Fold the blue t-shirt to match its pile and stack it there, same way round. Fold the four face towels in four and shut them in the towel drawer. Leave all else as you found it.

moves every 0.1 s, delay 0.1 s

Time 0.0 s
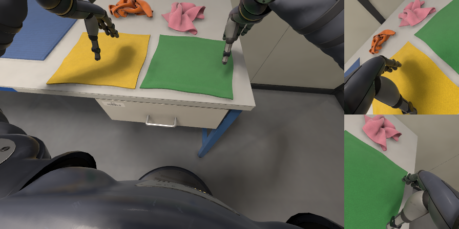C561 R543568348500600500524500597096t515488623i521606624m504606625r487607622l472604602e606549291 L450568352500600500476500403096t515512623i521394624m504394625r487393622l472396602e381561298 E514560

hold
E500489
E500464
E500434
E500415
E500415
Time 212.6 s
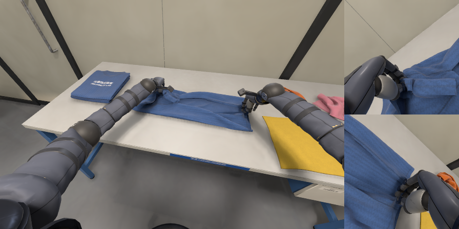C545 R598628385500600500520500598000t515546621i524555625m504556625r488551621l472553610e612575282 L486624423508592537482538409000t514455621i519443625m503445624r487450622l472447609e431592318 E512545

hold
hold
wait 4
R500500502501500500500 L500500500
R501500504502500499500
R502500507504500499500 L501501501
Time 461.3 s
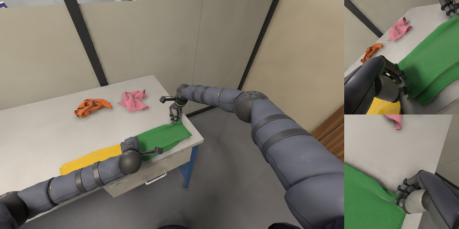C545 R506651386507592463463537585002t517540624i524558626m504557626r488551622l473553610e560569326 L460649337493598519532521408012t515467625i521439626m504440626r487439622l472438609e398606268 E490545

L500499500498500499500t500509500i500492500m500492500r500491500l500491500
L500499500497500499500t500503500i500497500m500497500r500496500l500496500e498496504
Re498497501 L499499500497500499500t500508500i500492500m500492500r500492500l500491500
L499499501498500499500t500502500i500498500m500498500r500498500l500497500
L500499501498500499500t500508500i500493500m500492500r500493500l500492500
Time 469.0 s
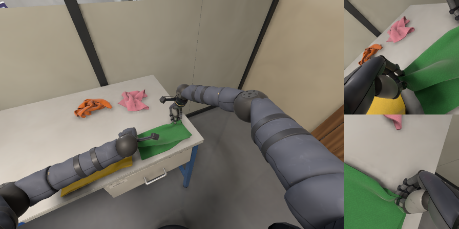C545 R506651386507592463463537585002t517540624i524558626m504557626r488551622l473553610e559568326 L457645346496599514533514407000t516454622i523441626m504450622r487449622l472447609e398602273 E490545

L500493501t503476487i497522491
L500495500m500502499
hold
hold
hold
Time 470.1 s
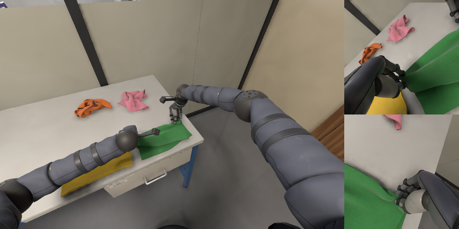C545 R506651386507592463463537585002t517540624i524558626m504557626r488551622l473553610e559568326 L458642346497599509535510407000t516453622i524441626m504450622r487449622l472447609e399601275 E490545

L503503499497498499500
L503503499497498499500
L504503499497499499500
L503503499498499499500
hold
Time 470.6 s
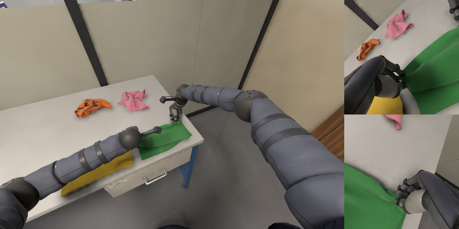C545 R506651386507592463463537585002t517540624i524558626m504557626r488551622l473553610e559568326 L460644345498600504538505408000t516453622i524441626m504450622r487449622l472447609e402602276 E490545

hold
L501500500
hold
L500500499499500500500t503477488
L500500498t502484492i496517494m500499501r500498500l500498500
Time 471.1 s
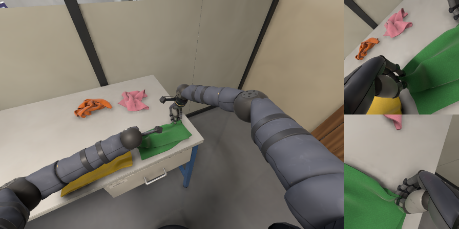C545 R506651386507592463463537585002t517540624i524558626m504557626r488551622l473553610e559568326 L460645345499600504539504408000t516453622i524441626m504450622r487449622l472447609e402603276 E490545

L501500498499500499500t500500499i497507497m500494502r500494500l500495500
L501500497498500499500t500514502i498498499m500488503r500490500l500489500
L501500497t501512503i499501499m500492503r500493500l500494500
L501500497498500500500t501519502i499493499m500487502r500492500l501492500
L502501497498500499500t500509501i500496500m500494501r500496500l500496500
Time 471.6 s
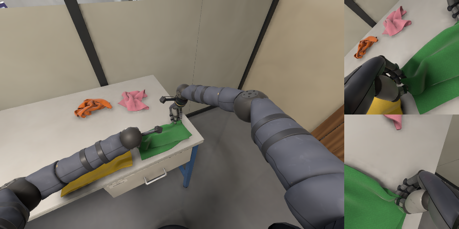C545 R506651386507592463463537585002t517540624i524558626m504557626r488551622l473553610e559568326 L461645344500600501539501408010t515465624i521440626m504440625r487440622l472439609e402603276 E490545

L502500497t500510500i500488499m501487500r500491500l500489500
L501500497498500499500t500502500i500494500m501494500r500496500l500495500
L501500497t500507500i500491500m500492500r500490500l500490500
L501500497498500499500t500503500i500497501m500498500r500495500l500496500
L502500497t500508500i500491500m500492499r500491500l500492500
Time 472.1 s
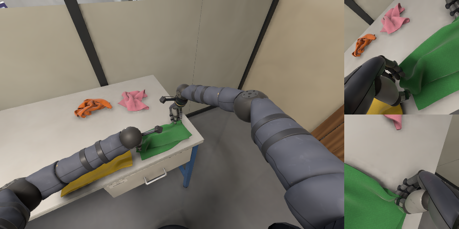C545 R506651386507592463463537585002t517540624i524558626m504557626r488551622l473553610e559568326 L462645342501600498539497408035t515477625i521427625m504427626r487429622l473426610e403603276 E490545

L501498497498500500500t500504500i500495500m500496499r500497500l500497500e499497503
L501498497498500499500t500508500i500490499m500490499r500492500l500492500
L501498497498500499500t500504500i500494500m500495500r500496500l500496500
L502498497498500499500t500508500i500492500m500491500r500492500l500493499
L502497497498500499500t500505499i500499500m500498500r500496500
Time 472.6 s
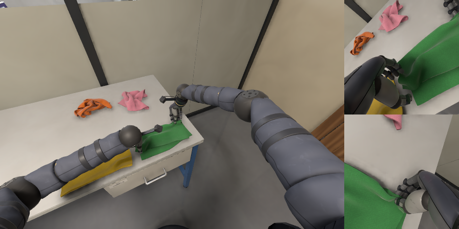C545 R506651386507592463463537585002t517540624i524558626m504557626r488551622l473553610e559568326 L462644340503600494539493408054t515486625i521416625m504416625r487420622l473418610e402602276 E490545

L501497497498500499500t500507500i500497500m500497500r500493500l500495500
L501498497497500499500t500505500l500497500
L501498497t500507500i500495500m500495500r500493500l500494499
L501498497498500499500t500504500i500497500m500497500r500497500l500497499
L501498497498500499500t500507500i500494500m500494500r500494500l500494498
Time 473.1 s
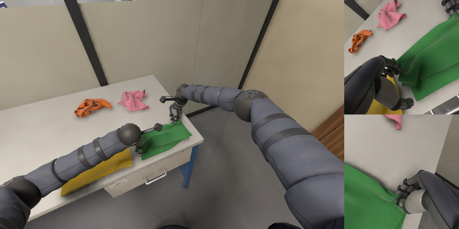C545 R506651386507592463463537585002t517540624i524558626m504557626r488551622l473553610e559568326 L463643338505599490539489409070t515495624i521411625m504410625r487410622l472409608e403602277 E490545

L501498497498500499500
hold
hold
hold
L499502503502501501500i500501500m500501500r500503500l500502501
L497503506505501503500t501494501i500503501m500502501r500506500l500505502
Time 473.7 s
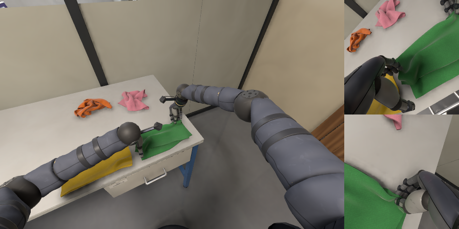C545 R506651386507592463463537585002t517540624i524558626m504557626r488551622l473553610e559568326 L463642337506599488539486409080t515501624i521406625m504406625r487405622l472405607e402602277 E490545

L495503507506501503500t500497500i500503500m500504500r500502500l500503501
L495503507506502502500t500495500i499503500m500502500r500504500l500503501
L496503507506502502500t501486500i499508500m500504500l500502501
L496504506506501502500t500497500i500504500m500505500r500504500
L496505505503501501500i500501500m500502500r500504500l500502500
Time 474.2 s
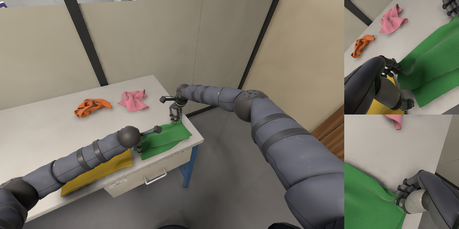C545 R506651386507592463463537585002t517540624i524558626m504557626r488551622l473553610e559568326 L461644342501600498536497407068t515493625i521411626m504410625r487411622l473411609e401602276 E490545

L497505504t500494500i500504500m500504500r500506500l500505500
L499505503499500500500t500500499i500500499m500501500r500504500l500504500
L499506502498500499500t500492500i500504500m500503500r500503500
L499506503498501499500t500501500i500502500m500503500r500500499l500499500
L498505503t500494500i500504500m500502500r500503500l500503500
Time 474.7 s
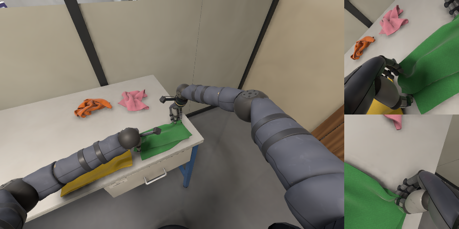C545 R506651386507592463463537585002t517540624i524558626m504557626r488551622l473553610e559568326 L460647344501600499535499407059t515489624i521416625m504414625r487418622l473416610e401603275 E490545

L498505503498500499500t501487498i500508499m500504499r500504500l500504500
L498506502t500498500i500504500m500505500r500503500
L499505502499501500500t499500500i500501500m500501500r500504500l500503500
L499504502499501500500i500501501m500503501r500502500
L499503502499501499500t500498500i500501500m501500500r500504500l500504500
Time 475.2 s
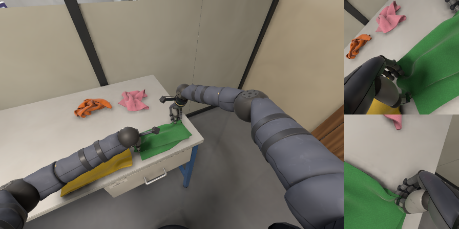C545 R506651386507592463463537585002t517540624i524558626m504557626r488551622l473553610e559568326 L459650345502600496534495406046t515482624i521422625m504420625r487422622l473420610e401603275 E490545

L499503502499502499500t501492499i500504500m500502500
L499504502t501500500i500501500m500502500
L499504502499501500500t500492499i500506500m500503500r500504500l500503500
L499503501501501501500t501483496i500511498m500506499l500504500e499498501
L500502501504501502500t502472491i500516496m500509498r500504500e497499499
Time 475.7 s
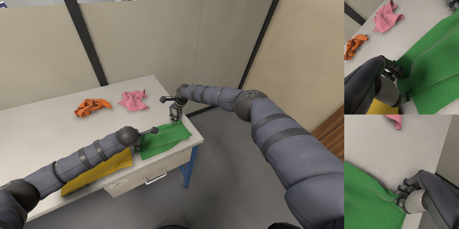C545 R506651386507592463463537585002t517540624i524558626m504557626r488551622l473553610e559568326 L459652346502600494532493406038t516478624i521426625m504423625r487426622l473425610e401603275 E490545

L500502500506501502500t502477492i500515496m500509498r500504500l500504500
L500502500506501501500t501489496i500509498m500506499r500505500l500505500
L500502501506501502500t500498500i499505499r500505500l500505500
L500502501506500502500t499502502i499503500m500502501r500504500l500505500
Lt499505503i500501501m500501501r500504500
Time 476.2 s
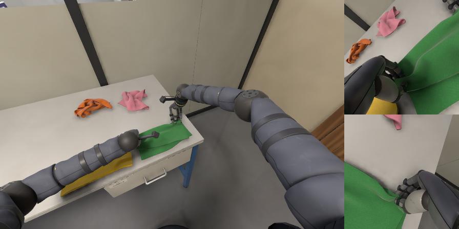C545 R506651386507592463463537585002t517540624i524558626m504557626r488551622l473553610e559568326 L458653347499600504530504405006t517457619i521438623m504433623r487434622l473432610e400603274 E490545

Lt499506503i500500501l500503500
Lt499506503r500503500l500502500
Lt499505502l500502500
Lt499505502i500499501m500500501r500502500l500502500
Lt500505501
hold
